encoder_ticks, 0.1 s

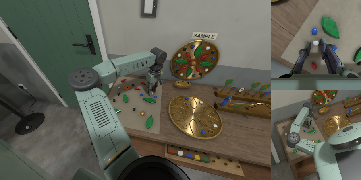R joints -64 102 89 98 78 89 94, 729 132 820, 0 0 -100, -79 61 0, 30. Torso joints 572. Base. Camera 231 33 1305, 65 29 -70, 41 -91 0
1314,3208,3064,3166,2940,3060,3114,30,572,0,0,2048

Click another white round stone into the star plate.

1314,3201,3073,3170,2948,3052,3112,30,572,0,0,2048
